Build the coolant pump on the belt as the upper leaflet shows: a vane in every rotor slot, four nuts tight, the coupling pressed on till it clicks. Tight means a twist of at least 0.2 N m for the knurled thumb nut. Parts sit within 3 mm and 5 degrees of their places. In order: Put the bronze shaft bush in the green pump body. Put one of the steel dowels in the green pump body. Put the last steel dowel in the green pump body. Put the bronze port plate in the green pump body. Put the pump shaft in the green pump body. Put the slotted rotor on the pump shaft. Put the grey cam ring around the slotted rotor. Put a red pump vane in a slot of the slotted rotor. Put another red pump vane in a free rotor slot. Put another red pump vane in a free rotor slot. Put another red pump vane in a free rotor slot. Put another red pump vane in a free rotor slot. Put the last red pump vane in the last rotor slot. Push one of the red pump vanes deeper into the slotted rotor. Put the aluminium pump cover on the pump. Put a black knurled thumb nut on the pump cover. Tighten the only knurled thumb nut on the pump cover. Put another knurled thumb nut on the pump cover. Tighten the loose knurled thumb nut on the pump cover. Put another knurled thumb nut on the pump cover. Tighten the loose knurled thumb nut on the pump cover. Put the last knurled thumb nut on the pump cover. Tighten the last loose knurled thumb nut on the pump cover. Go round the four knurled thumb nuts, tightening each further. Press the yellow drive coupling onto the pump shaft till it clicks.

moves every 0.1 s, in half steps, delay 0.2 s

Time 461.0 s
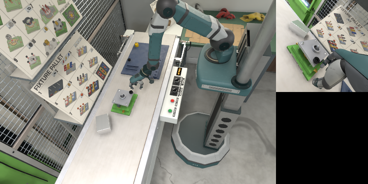C552 R464743444495600500400495503023t515520625i515573625m507543574e517606447

R482486596499522498500
R479494608500524498500
R480496612500524498500
R482496613500522498500
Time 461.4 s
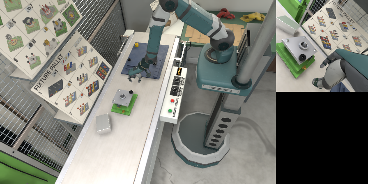C552 R461739460496600500401496516023t515520625i515573625m507543574e520604456

R482496613500522498500
R482498613500520498500
R481500615500520498500
R481502615500520500500
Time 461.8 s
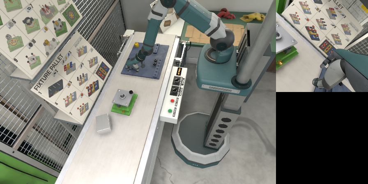C552 R457738482497600500405497532023t515520625i515573625m507543574e521606467

R482504613500518500500
R484512611500518498500
R485520609500516498500
R484532605500514500500
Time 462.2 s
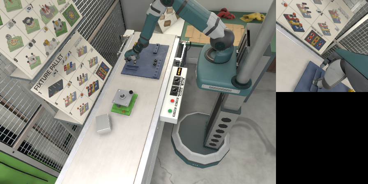C552 R453738502498600500410498543023t515520625i515573625m507543574e521610474

R483542601500514500500
R486550597500514500500
R486552593500512500500
R488544577502508500500
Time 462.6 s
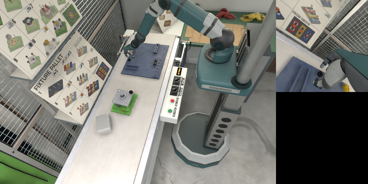C552 R448746526500600500416500554023t515520625i515573625m507543574e519624487

R491532557502506500500
R497518530
R500506510
hold
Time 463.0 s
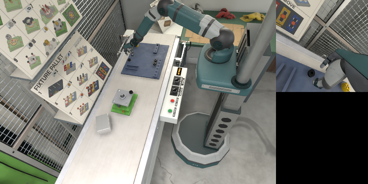C552 R446754541500600500419501559023t515520625i515573625m507543574e518635493

hold
R492510490500498500500t500502500
R486520480500496500500t500501500i500499500
R488532481
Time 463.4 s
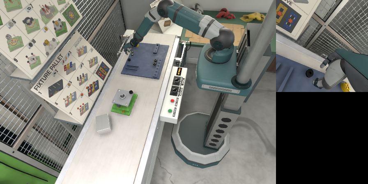C552 R446754541500600500419500559023t515520625i515573625m507543574e518635493

R494536490
R497532497
R499524498
R500514498
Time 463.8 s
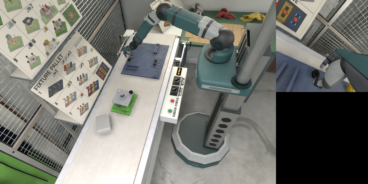C552 R444761538500600500418500557022t515521625i515573625m507543574e516642492

hold
hold
hold
Rt500506500i500496500
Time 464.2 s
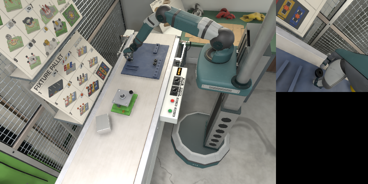C552 R444764538500600500418500557022t515521625i515573625m507543574e516643492

hold
Ri500496500
Rt500505500i500496500
Rt500505500i500496500
Rt500505500i500496500
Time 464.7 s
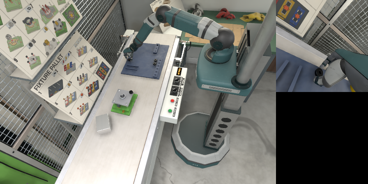C552 R444764538500600500418500557015t515526625i515569625m507543574e516643492

Rt500501500i499500500
Rt500505498i500495499
Rt500510497i501490498m500500497
Rt501513496i502487496
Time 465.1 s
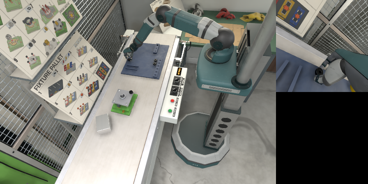C552 R444764538500600500418500557011t515529625i515567626m507543574e516643492

Rm500500497
Rt501513496i502486496m500500497
Rm500500497
Ri502487497m500500497
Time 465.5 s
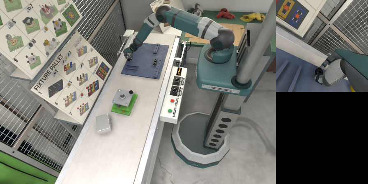C552 R444764538500600500418500557009t515531624i515565625m507543571e516643492

hold
R499486498m500500497
R497464493500498500500
R496442474500496500500
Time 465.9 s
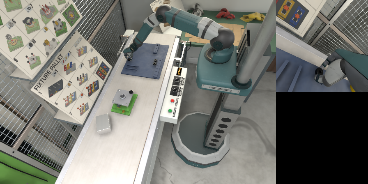C552 R444764538500600500418500557009t515531624i515566625m507544568e516643492

R492432445500492500500i502486496m500500497
R488426421500488500500
R484426410500484500500
R483432406500484498500m500501499
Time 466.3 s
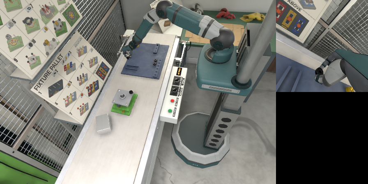C552 R443752530499600500416500554009t515531624i515566625m507544564e516629487

R482440399499482498500
R482454393498482500500
R481470387498482500500
R480484382498480500500
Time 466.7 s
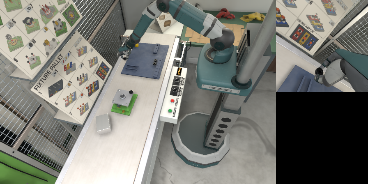C552 R440738511500600501410500543009t515531624i515566625m507544563e517616476

R479494380500478500500
R479500380500478500500
R479500380500478500500
R481498380498478500500
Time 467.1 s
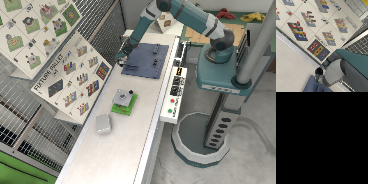C552 R436735490500600500405500532009t515531624i515566625m507545563e516613467

R481500380498478500500
R481500380498478500500
R479500380500478500500
R481500380500478500500
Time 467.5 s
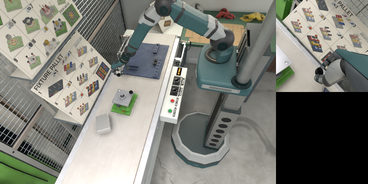C552 R432735466500600500401500516009t515531624i515566625m507545563e514612456

R481500380498480500500
R481502380498480500500
R482506383500480500500
R486520402500482500500
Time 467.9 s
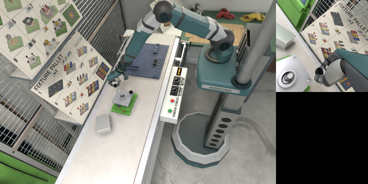C552 R428735439500600500400500499009t515531624i515566625m507545563e511614442

R492536439500490502500t500512497
R496538472
R500522490
hold
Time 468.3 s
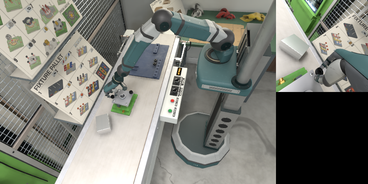C552 R425741423500600500401500489009t515531624i515566625m507545563e509620436

R502498499500500500500
R500498500
hold
R500504502
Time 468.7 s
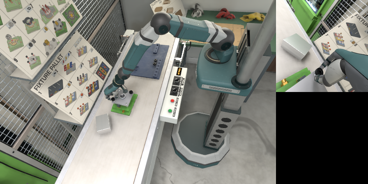C552 R425742422500600500401500489009t515530624i515565625m507545563e508621436

R499512504
R499514504
R500512502
R500508500
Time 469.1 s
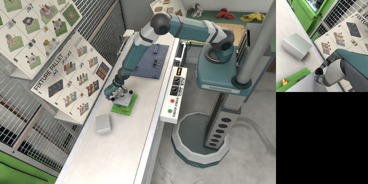C552 R425744423500600500401500489009t515530624i515565625m507545563e508622436

hold
hold
hold
hold
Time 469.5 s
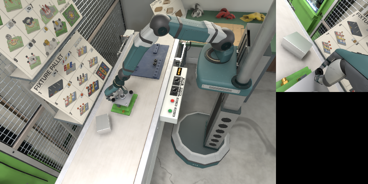C552 R425745423500600500401500489010t514530624i515565625m507545563e507623436

hold
R500498500
hold
hold
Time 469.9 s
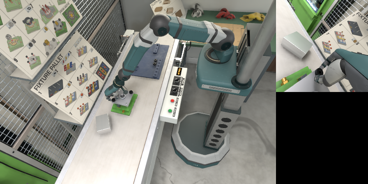C552 R425745423500600500401500489010t514530625i515565625m507545563e507623436

R500502500t502514496i502488496
R500504500
hold
hold
hold
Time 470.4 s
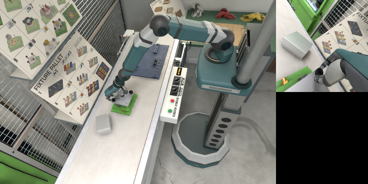C552 R425745423500600500401500489010t514530625i515564625m507545563e507623436

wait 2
Rt502511497i502490497
Rt501504499i501496499
Rt500499500i500501500
Rt500497500i500503500
Rt500495500i500505500
Rt501490500i500509500m500499505
Rt501492500i500506501m500499506
Rt501496500m500500506
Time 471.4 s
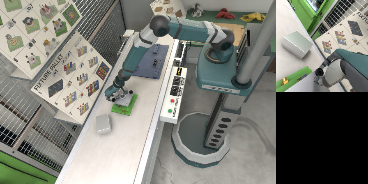C552 R425746423500600500401500489014t514527625i515568625m507545563e507623436

R500500502m499500506
R494498507501502496500i500499500m499500506
R491498512500502490500
R485498503m500500502
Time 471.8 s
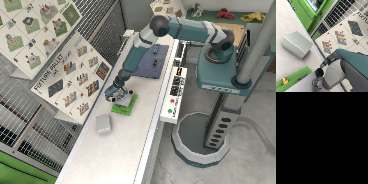C552 R425746423500600500401500489024t515520625i515574626m506544571e507624436

R483498486501498496500
R479498468500494498500
R472498461500494500500
R467500464500496502500t502505499
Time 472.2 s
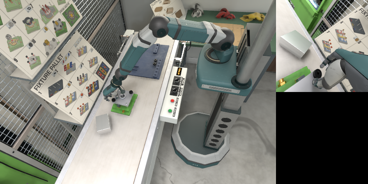C552 R422745422505600501401505489026t514517625i515574626m506543574e506626435

R465500473500496502500t501508499
R472500489500498500500t500507499
R482498508500502500500t499502500
R494498525500504500500t499499500
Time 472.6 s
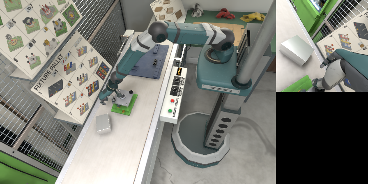C552 R417746416505600501401505486024t516519624i515574626m506543574e505630433

R504500538500506500500
R515500542500508500500
R526502547500508500500
R537502544500506500500t494491502
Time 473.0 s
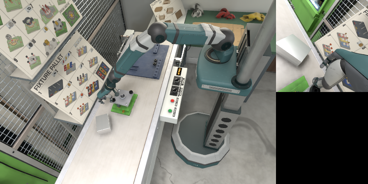C552 R414745420505600501401505488020t518523624i515574626m506543574e504631434

R542504530t494485503
R535504510t496482503
R519500490500498500500t500495500
R506502475500496500500t502501500
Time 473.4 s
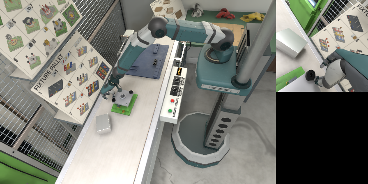C552 R420745428505600500400505492021t514523624i515574626m506543574e506627438

R496500464500494500500t502504500
R485498458500492500500t501503500
R478500454500492500500
R468500460500494500500t503506499
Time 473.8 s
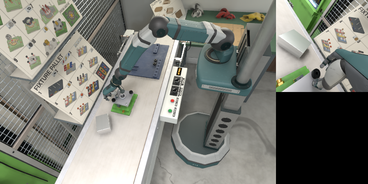C552 R422746423505600500401505489027t513517625i515574626m506543574e506626435

R464500471t503509499
R471500491t501508499
R482498508t500502500
R494498525500504500500t500499500
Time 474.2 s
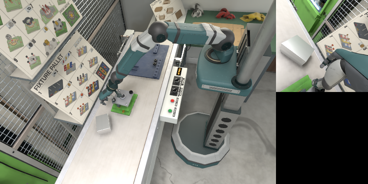C552 R416746416505600501401506486023t516520624i515574626m506543574e504631433

R504500536500506500500t499498500
R514500544500508500500
R526502549500508500500
R535502543500506500500t493491501
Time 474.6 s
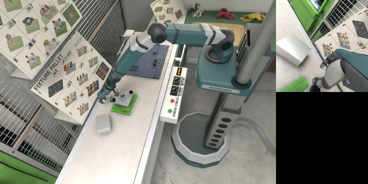C552 R415745420505600501401505488019t520525624i515574626m506543574e504630435

R542504530t493485502
R535504508t496483503
R519500490500498500500t500496501
R506502475500496498500t502502500
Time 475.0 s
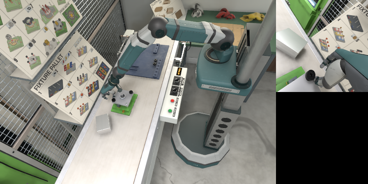C552 R421746428505600500400505492024t514520624i515574626m506543574e506626438

R496500464500494500500
R485498458500492500500
R476500453500492500500
R468500460500494500500t503505500
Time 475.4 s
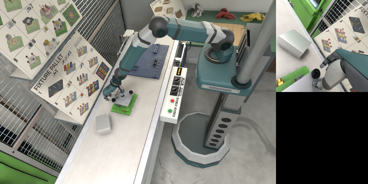C552 R422746423505600501401505489026t514517625i515574626m506543574e506627435

R464498471t503509499
R471500491t501508499
R482498508t500502500
R494500525500504500500t499499500
